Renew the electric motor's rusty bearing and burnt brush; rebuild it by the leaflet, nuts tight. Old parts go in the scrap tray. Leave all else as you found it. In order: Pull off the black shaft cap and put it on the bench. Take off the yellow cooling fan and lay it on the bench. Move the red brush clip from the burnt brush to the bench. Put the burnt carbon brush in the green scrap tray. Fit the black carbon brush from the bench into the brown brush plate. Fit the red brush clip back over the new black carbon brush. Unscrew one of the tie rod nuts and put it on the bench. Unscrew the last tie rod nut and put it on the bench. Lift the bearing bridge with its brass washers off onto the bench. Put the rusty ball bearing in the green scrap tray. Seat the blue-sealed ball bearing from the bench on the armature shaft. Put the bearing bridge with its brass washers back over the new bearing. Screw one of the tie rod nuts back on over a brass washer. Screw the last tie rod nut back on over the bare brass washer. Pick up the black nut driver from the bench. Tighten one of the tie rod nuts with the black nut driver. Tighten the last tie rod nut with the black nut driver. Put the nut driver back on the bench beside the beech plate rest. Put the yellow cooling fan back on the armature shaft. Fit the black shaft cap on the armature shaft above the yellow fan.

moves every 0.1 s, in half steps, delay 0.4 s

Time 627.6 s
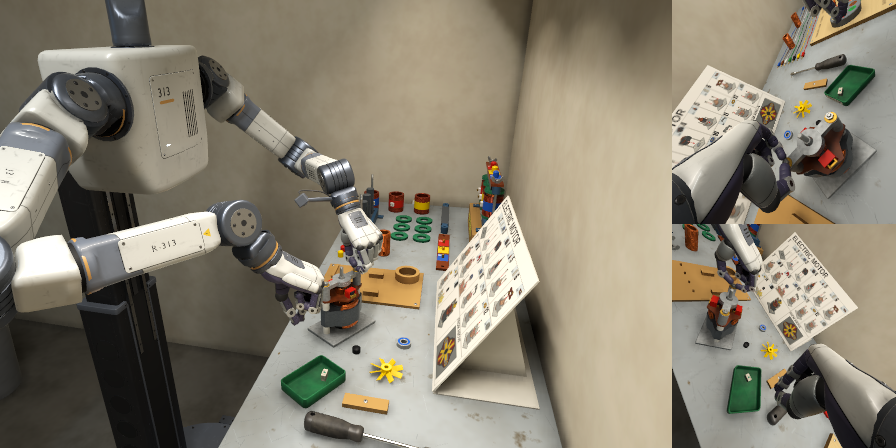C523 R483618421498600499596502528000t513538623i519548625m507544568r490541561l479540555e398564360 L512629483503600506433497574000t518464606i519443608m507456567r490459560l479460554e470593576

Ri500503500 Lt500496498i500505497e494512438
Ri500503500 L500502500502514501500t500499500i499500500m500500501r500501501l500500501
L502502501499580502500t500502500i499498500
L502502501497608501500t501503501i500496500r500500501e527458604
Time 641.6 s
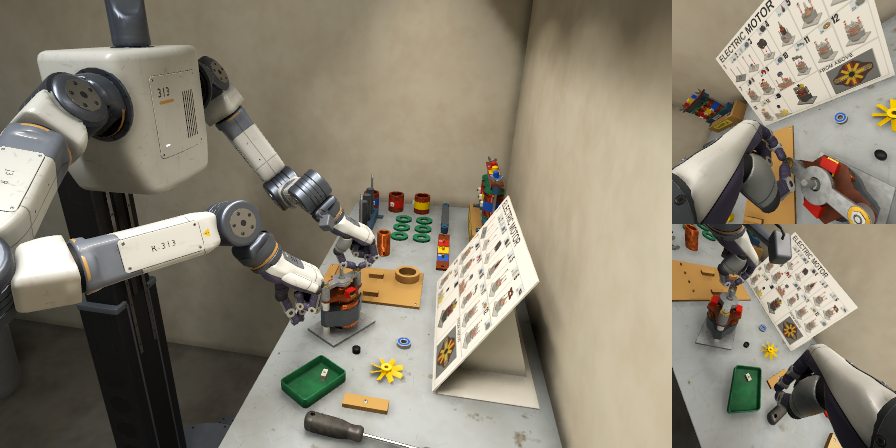C523 R483618421498600499596502528000t513538623i519548625m507544568r490541561l479540555e398564360 L511629484497600508403499478000t518464606i518444608m506455563r490458556l478458551e465603551

L502502501499564502500t499500500i500501500e515480568
L503502499499596502500t500502500i500498500
L502502501497610501500t500504500i499496500
L503502499497612501500e528448601
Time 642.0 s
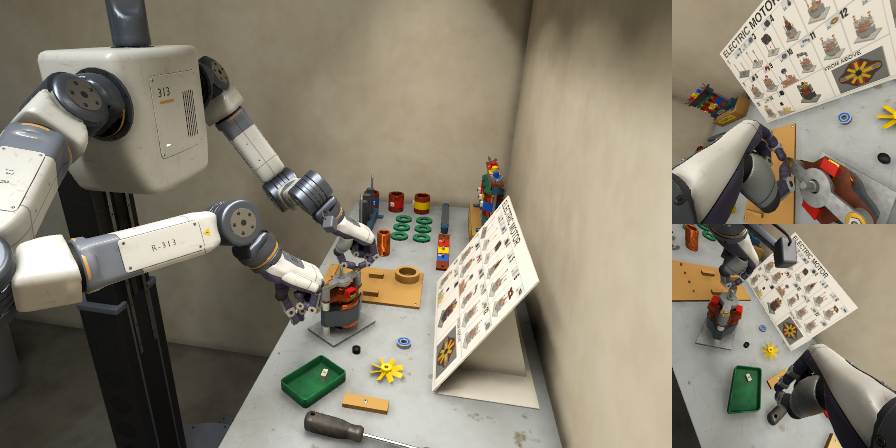C523 R483618421498600499596502528000t513538623i519548625m507544568r490541561l479540555e398564360 L511629484497600508403499477000t518464606i518444608m506455563r490458556l478458551e465603552

L501500498497610503500t500502500i500498500
Ri500503500 L500498496497610503500t500499500i500498499m500501505r500501502l500500502
Ri500503500 L500498496495610502500t500499500m500500506r500502506l501502505
L501498498495608502500t500496501i500501500m500501510r500502509l501503508
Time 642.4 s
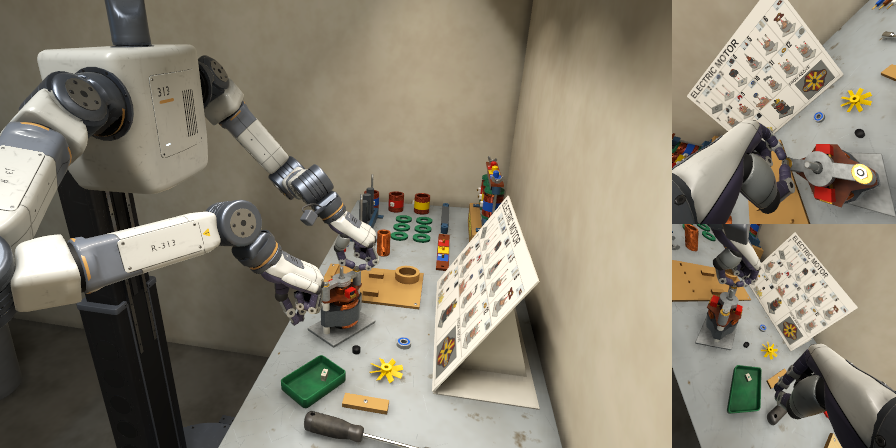C523 R483618421498600499596502528000t513538623i519548625m507544568r490541561l479540555e398564360 L512630484501600508409498541004t517467606i518441608m506455563r490458556l478458551e470595572

L503498499495604502500t500496500i500500501e550436508
L503498499497600503500t500496500i500499500
L503498497497602501500t500501500i500501500
Ri500502500 L500496496496580500500t500501499i500504498
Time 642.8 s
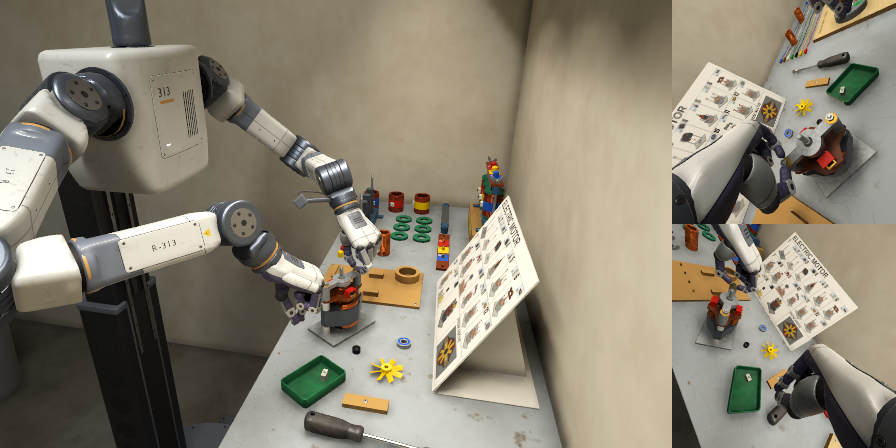C523 R483618421498600499596502528000t513538623i519548625m507544568r490541561l479540555e398564360 L511630483505600505463497593005t517467606i518439608m507456568r490460560l479460555e478583582

L500498496497508501500t501498498i501506498m500500497r500499498l500499498
L500500500502438501500t501494497i502507497r500500497l501500497e473518526
L499500504502404501500t500497499i500503499m500500497l501500497e457534535
L497500503501398498500m500500497r500500497l500500497
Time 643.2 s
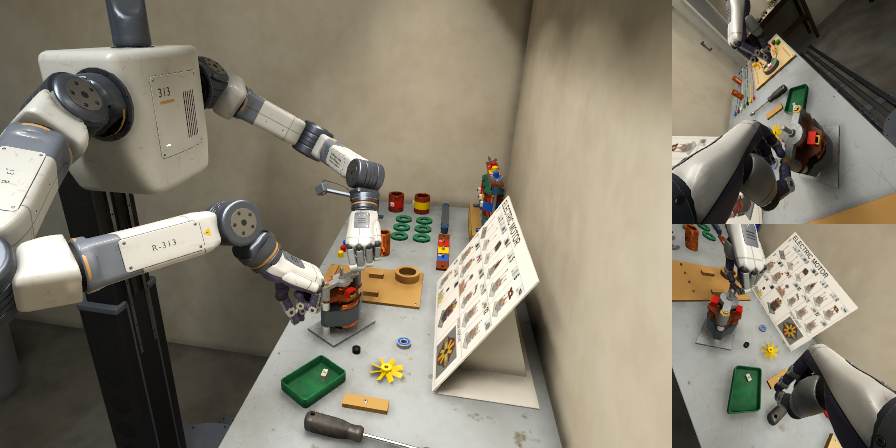C523 R483618421498600499596502528000t513538623i519548625m507544568r490541561l479540555e398564360 L512630482506600500532498595002t517464606i518439608m507457574r490460566l479461560e486575577

L497500501501398498500t501497499i500503499m500500497r500500497
L499500502501396498500t502496499i501505498m500500497l500499498
L502500501501392498500t502495498i501506497m500500497r500499498l500499498
Ri500503500 L499500502503390497500i501506497m500500497r500499498
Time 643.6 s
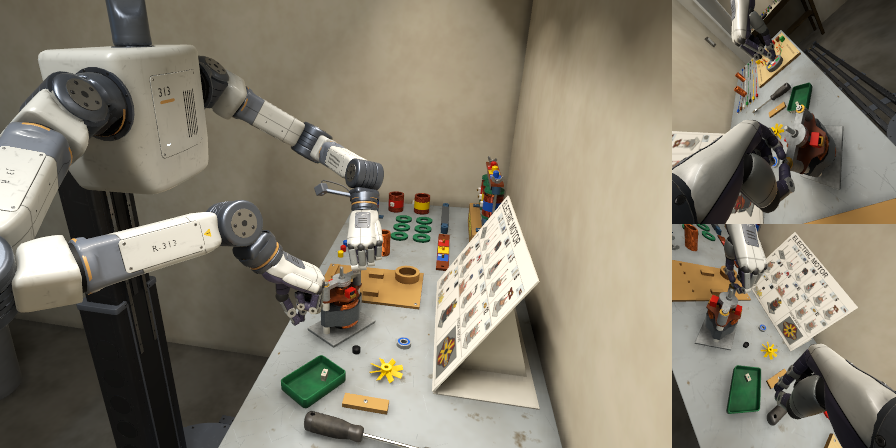C523 R483618421498600499596502528000t513538623i519548625m507544568r490541561l479540555e398564360 L512629483505600502494498600000t517464605i519442607m507456571r490460563l479461557e479581582

Ri500503500 L499502502503388497500t501494497i501506497m500500497r500499498l500499498
L500502500503388497500m500499498r499499498l500499498
L498502499503388497500m500499498r499499498
L498502499503394497500t501495498i501504498
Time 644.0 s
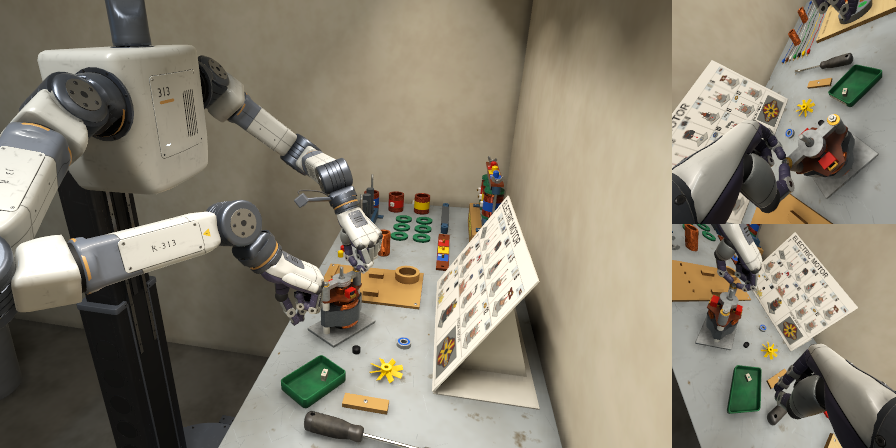C523 R483618421498600499596502528000t513538623i519548625m507544568r490541561l479540555e398564360 L512629483502600506429497571000t517464606i519443607m507456567r491460560l479460554e472592576

L500502500501456498500t501498499i500502499m500501500r501500500
Ri500502500 L503502499500538500500t500501500i500499500m500501501r501501501l500500501
L502502501499594502500t501502500i500498500e524464595
L502500501497608501500r500500501
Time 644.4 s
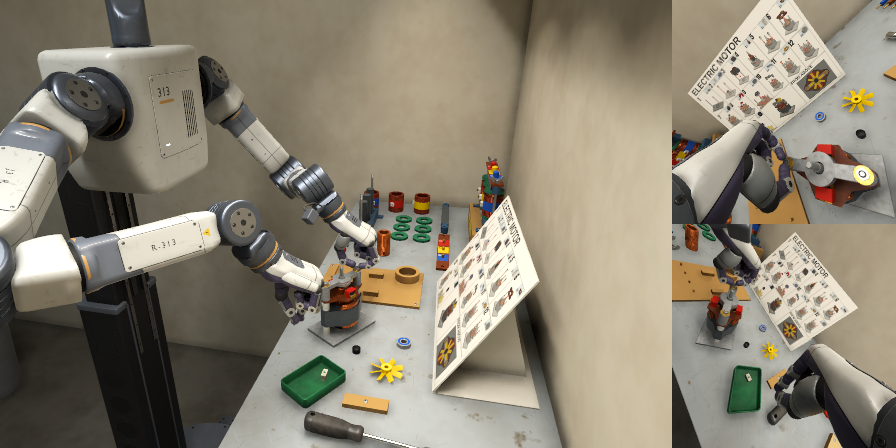C523 R483618421498600499596502528000t513538623i519548625m507544568r490541561l479540555e398564360 L511629484498600508400498502000t517464606i519443607m507455564r490458557l478459552e466602556

L503500499497610501500
L501500496497612501500i500499500m500500501
L501498496495610502500
L501496498495610502500t500497501i500502501m500500509r499501508l501502507
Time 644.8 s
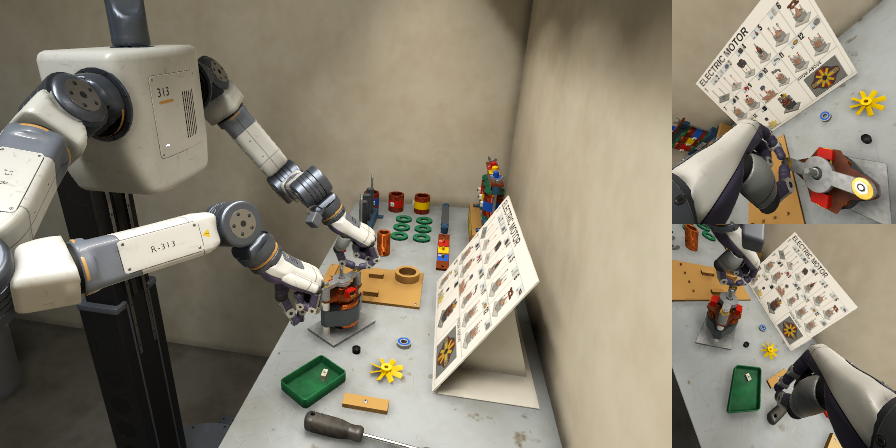C523 R483618421498600499596502528000t513538623i519548625m507544568r490541561l479540555e398564360 L511629483500600509404497528001t517465605i519442607m507456564r491459558l478459553e469597568

L501498498495606502500t500496501i500504501m500500509e548430525
Ri500503500 L503498499495602502500
Ri500503500 L503498499497600503500t500501499i500500499
L501500496497602501500t500499498i501503497m499500500r500500499l500500499
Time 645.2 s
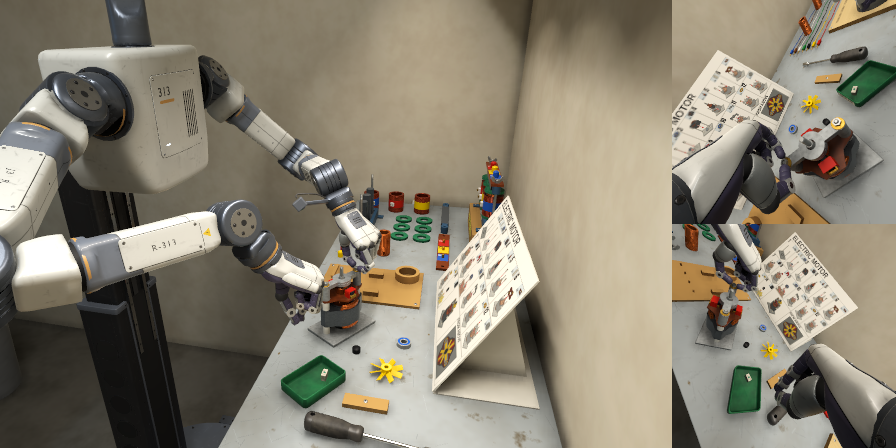C523 R483618421498600499596502528000t513538623i519548625m507544568r490541561l479540555e398564360 L511630483504600506451497587002t517466606i519441607m507456565r491459559l478459553e476585581

L501500496497562501500t500496497i501506496m500500497r500500497l500500497
L503500499497486501500t500494497i501507497l501500497
L499500502500422500500i501505498m500500497r500500497e462530533
Ri500502500 L499500504501398498500m500500497r500500497l501499498e437566525
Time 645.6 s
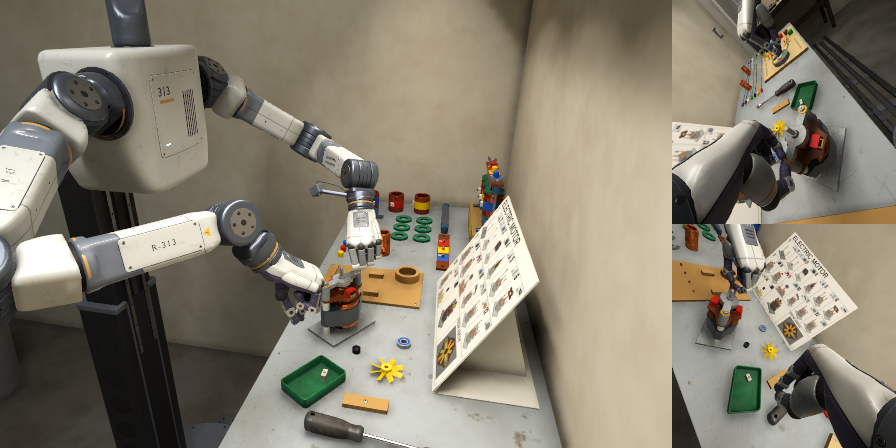C523 R483618421498600499596502528000t513538623i519548625m507544568r490541561l479540555e398564360 L511629483505600501520498598000t518464606i518442608m507457574r490460566l479461560e485576578

L499502504503394499500t501494497m500500497l500500498e433576507
L499502502503392499500t502494497i501506497m500500497r500500497l500500498
L499502502503388499500m500500497r500500497l500500498
L499500502501388498500
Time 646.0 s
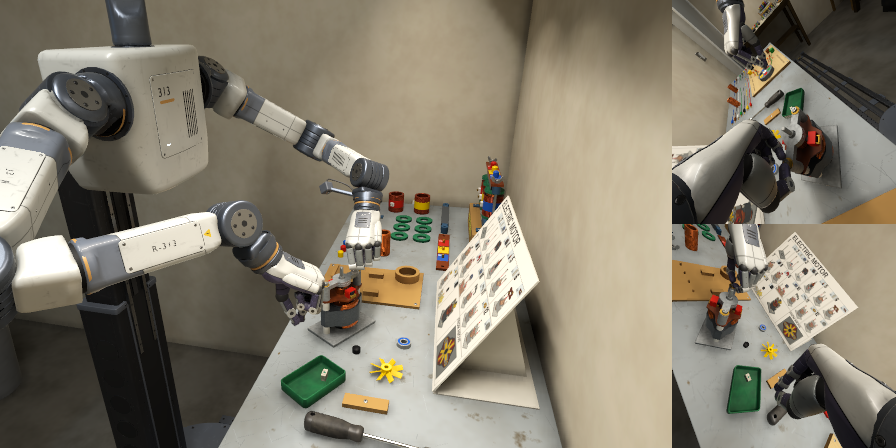C523 R483618421498600499596502528000t513538623i519548625m507544568r490541561l479540555e398564360 L512629482505600501505499600000t517464606i519443607m506457570r490460563l479461557e479581581

L499500502501388496500m500500497r500499497l500499498
L499500502501388496500
L499502502503386497500
L499502502503388499500m500499498r500499499l500499499e477534391
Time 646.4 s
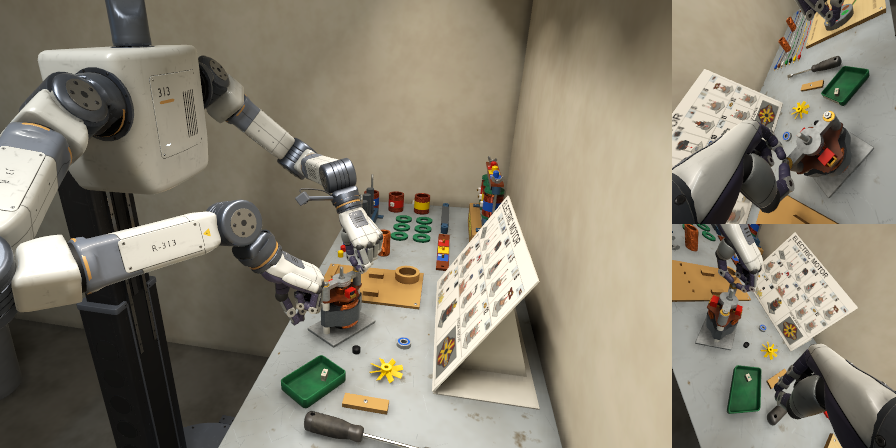C523 R483618421498600499596502528000t513538623i519548625m507544568r490541561l479540555e398564360 L512629483503600506436497577000t517463605i519443607m506456567r490460559l479460554e469594576

Ri500503500 L498500499503404499500e491516407
Ri500503500 L500500500501444498500
L500500500501480498500r500499499l500499499
hold
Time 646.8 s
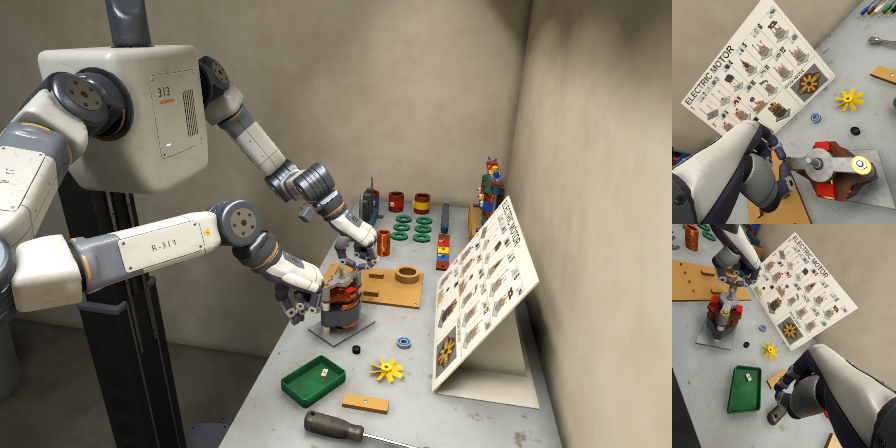C523 R483618421498600499596502528000t513538623i519548625m507544568r490541561l479540555e398564360 L511629484499600508401498511000t518464605i519443607m507456564r490459557l478459552e463604556

Lt501495498r500499499
Ri500502500 L502502501500502500500t500497499i500504498
L503502499500534500500t500499499i500502499
L503502499500574500500t500501500i500499500
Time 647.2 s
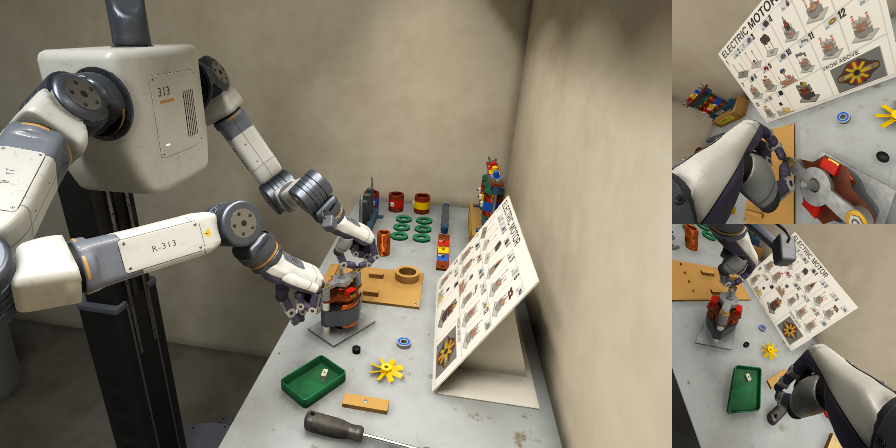C523 R483618421498600499596502528000t513538623i519548625m507544568r490541561l479540555e398564360 L511629484496600508403498477000t518464605i519443608m507455563r490458556l478458551e462605550

L503502499497602501500t500503500i500497500e525468604
L502502501497608503500
L503500499497610501500
L501498496497612501500i500498500m500501503r500502502l500501502
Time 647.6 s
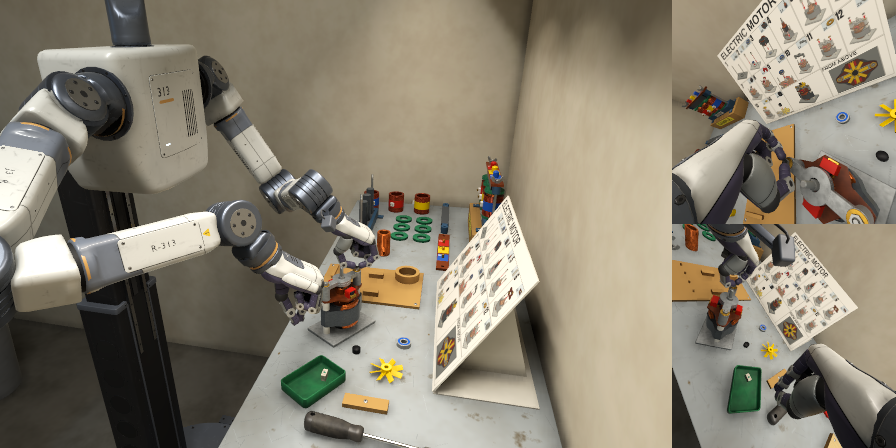C523 R483618421498600499596502528000t513538623i519548625m507544568r490541561l479540555e398564360 L511629483498600509400498492000t517464605i519443607m507455563r490458556l478458551e464603556

Ri500503500 L501496496495610502500m500501506r500501504
Ri500503500 L501498498495610502500t500497501i500503500m500501511r500502510l501503509
L501498498495606502500t500496501i500504500
L501498498497606503500i500505501
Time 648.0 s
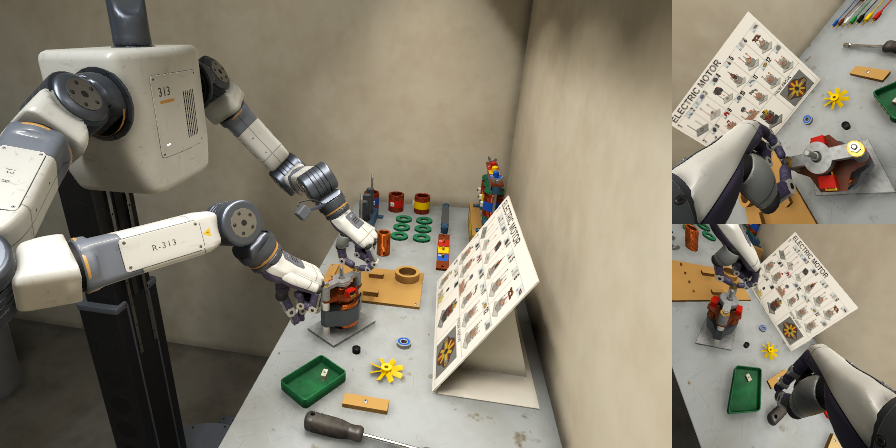C523 R483618421498600499596502528000t513538623i519548625m507544568r490541561l479540555e398564360 L512630483503600508422497562004t518467605i518440608m507455563r490458556l478458551e470594575

L501498496497606503500t500501500i499500500
Ri500502500 L501498496497606503500t500500498i500502498l500500499
L501498498497550503500t500497497i501505496m500500497r500500497l500500497
L501498498498468499500t500494497i501506497l501500497
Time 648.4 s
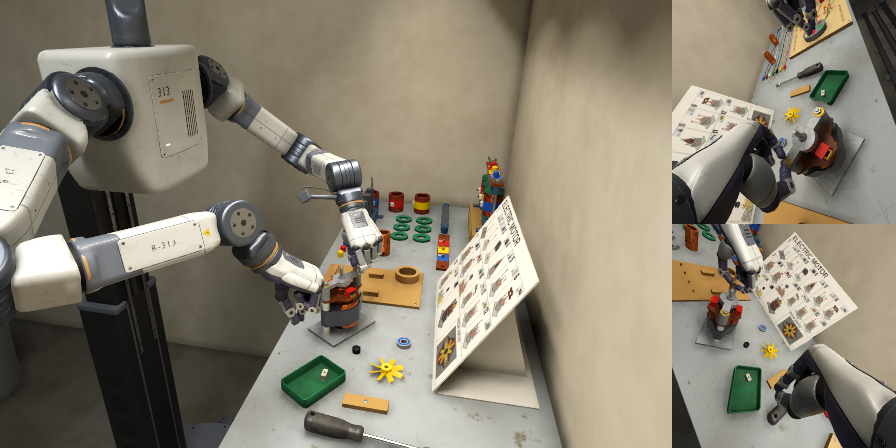C523 R483618421498600499596502528000t513538623i519548625m507544568r490541561l479540555e398564360 L511629483506600503486498599000t518464607i518442608m507457573r490460565l479461559e479582581

L499500502501412498500t501496498i501504498m500500497r500500497e458530538
L499500504501396498500t501495498i501505498m500500497r500500497l501499497e445548526
L499502504500392500500t501494498i501506497m500500497r500500497
L499502502503390499500i501507497m500500497r500500497
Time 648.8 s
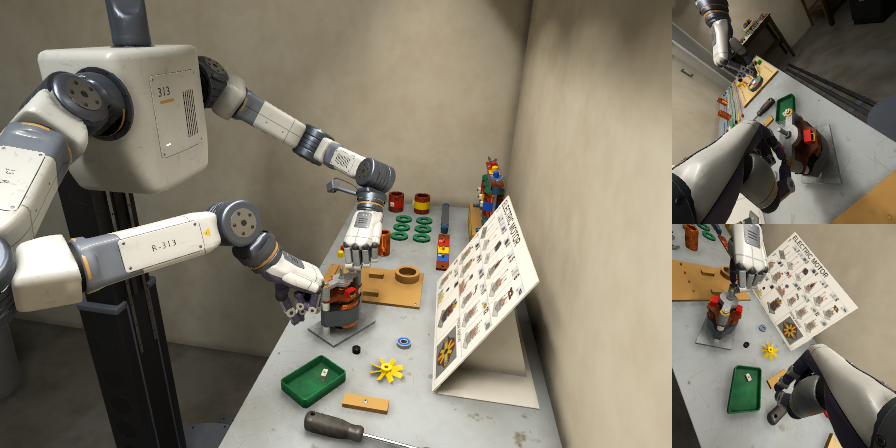C523 R483618421498600499596502528000t513538623i519548625m507544568r490541561l479540555e398564360 L512629482505600499534499594000t518464605i519443607m507457572r490460564l479461558e483579578

L497502501503390499500m500500497r500500497l500500498
Ri500503500 L497502501501390498500m500500497l500500498
Ri500503500 L497502501501388498500m500500497r500499497l500500498
L499502502503388497500m500500497l500499498
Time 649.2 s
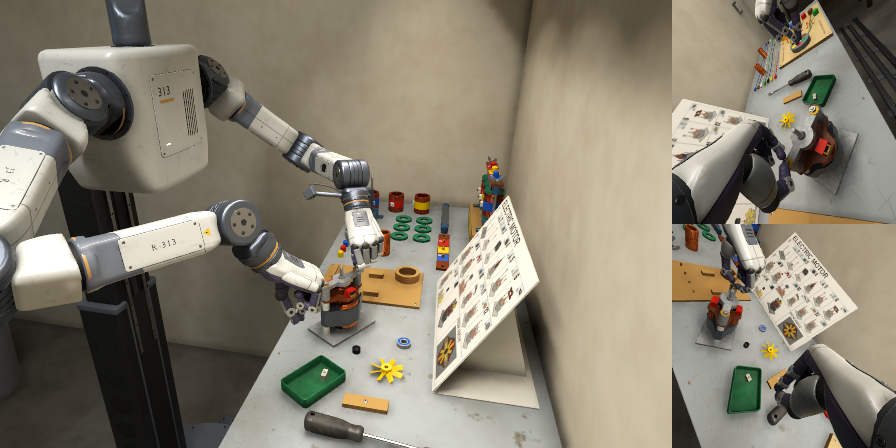C523 R483618421498600499596502528000t513538623i519548625m507544568r490541561l479540555e398564360 L512629483504600504464498593000t518464605i519443607m507457569r490460561l479460555e473588580

L499502502503388497500
L497502501503388499500m500499499r499499499e482532390
Ri500502500 L498502499503414499500
L500502500503456499500
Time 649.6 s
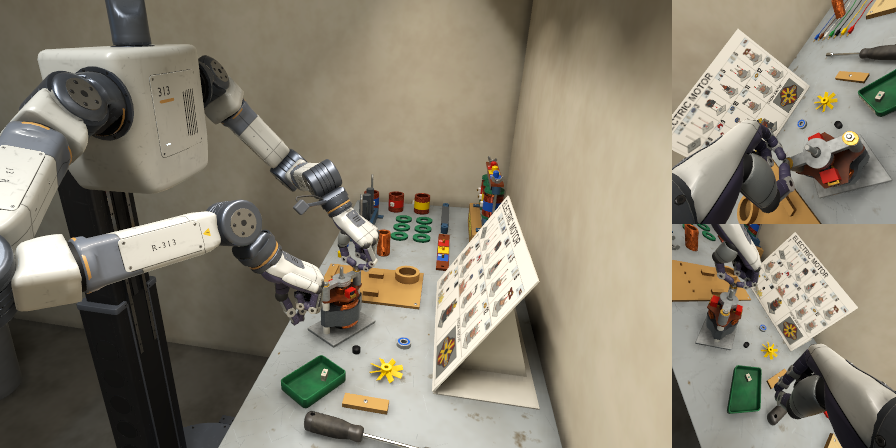C523 R483618421498600499596502528000t513538623i519548625m507544568r490541561l479540555e398564360 L512629483501600507409498542000t518464606i518443608m507457565r491460558l479460552e465600566

L500502500m500499499r500498499l500499499
hold
hold
L503502499500542500500t500496498i501505497e513488545
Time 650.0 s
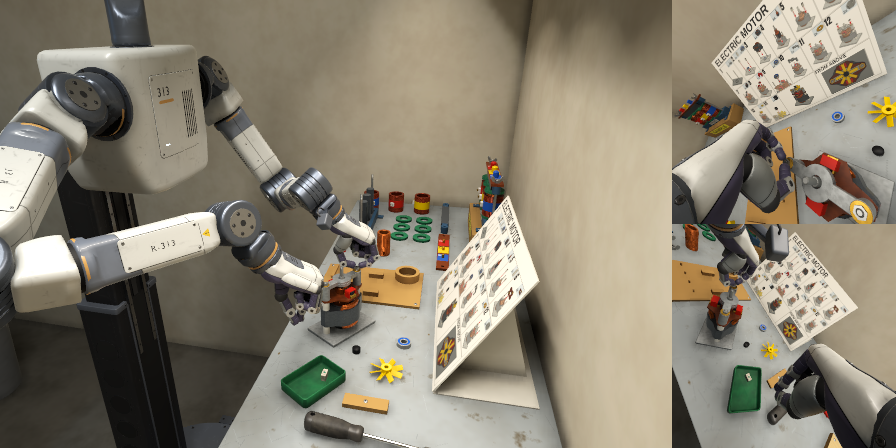C523 R483618421498600499596502528000t513538623i519548625m507544568r490541561l479540555e398564360 L511629484497600508402498479000t517464606i519443608m507456563r490459557l479459551e462605550

L503502499499584502500t500499499i500501499r500501500
L503502499497608501500t501501500i500499500
L503502499497610501500t501503500i500497500e527456604
L501500498497610501500
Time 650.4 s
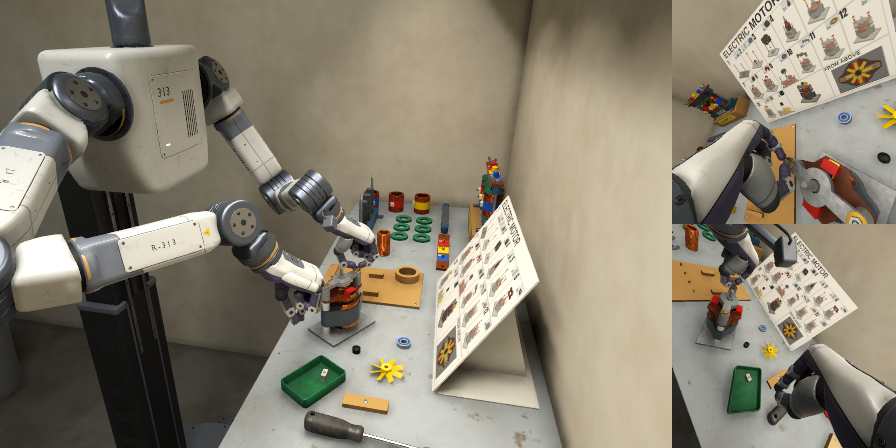C523 R483618421498600499596502528000t513538623i519548625m507544568r490541561l479540555e398564360 L511629484497600508402499478000t517464606i519443608m507455562r490457556l478458550e463604552

Ri500503500 L501500496497610503500t500502500
Ri500503500 L500498496495612502500t499500500
L501498498495610502500t499496501i500504500m499502512r500502510l501503509
L501498498495608502500
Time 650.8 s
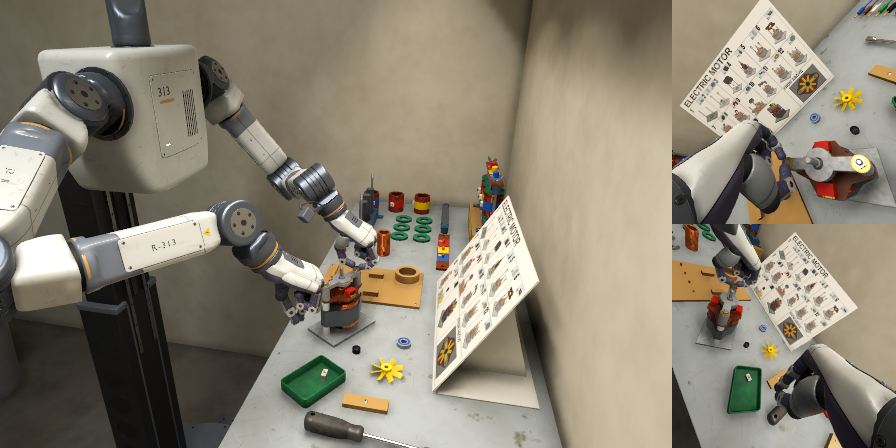C523 R483618421498600499596502528000t513538623i519548625m507544568r490541561l479540555e398564360 L512629483502600509413497549003t518466605i519442607m507455562r490458556l478458550e469596572

L503498499495606502500t500496501i500505501
Ri500502500 L501498498497606503500t500502500i500501500m500499503
L501498498497600503500t501499498i501503497m500499500
L501498498497534501500t500497497i501506496m500500497r500500497l500500498
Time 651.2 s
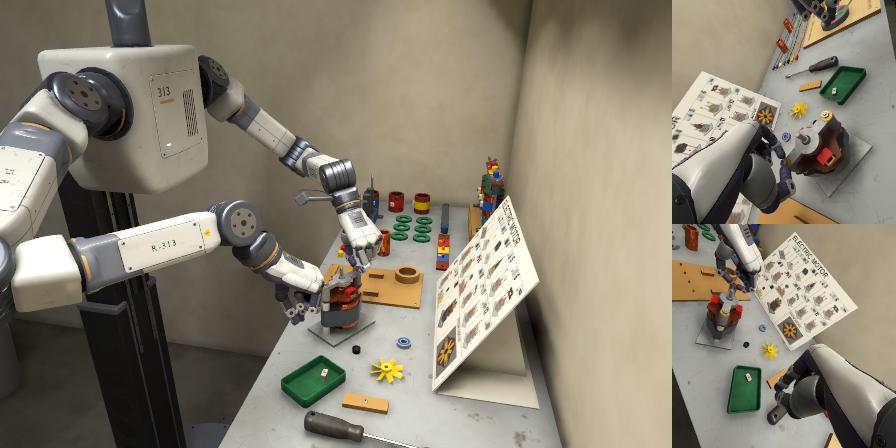C523 R483618421498600499596502528000t513538623i519548625m507544568r490541561l479540555e398564360 L511630483505600505472497596001t517465606i518442608m506457568r490460561l479460555e477583581

L502500501500452500500t500495497i501506496
L499500502501406498500i501505498m500500497r500500497l501500497e454534536
L500500504501396498500t501494498m500500497r500500497l501499497e445552522
L501500503501394498500i501505498m500500497r500500497
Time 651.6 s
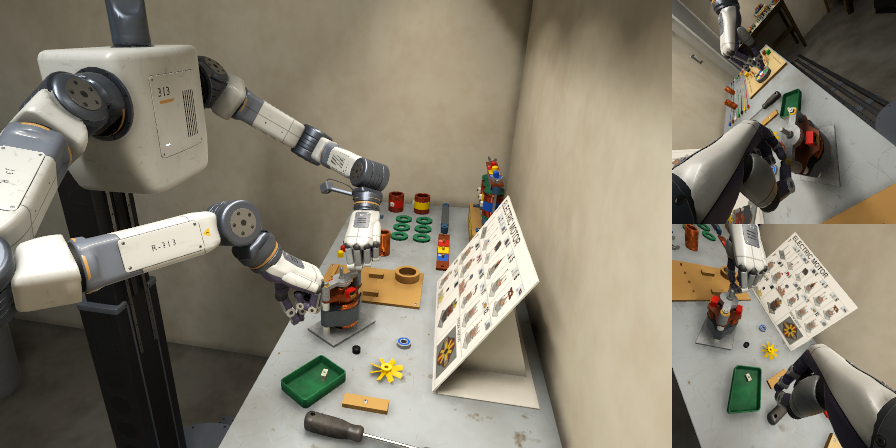C523 R483618421498600499596502528000t513538623i519548625m507544568r490541561l479540555e398564360 L512629482505600499539499592000t518465606i519443608m506457574r490460566l479461559e484578576

L501502503503390499500m500500497r500500497l500500498
L501502503501388498500i501506497m500500497r500500497l500500498
Ri500503500 L499502502501390498500
Ri500503500 L499502502503390499500m500500497r500499498l500499498
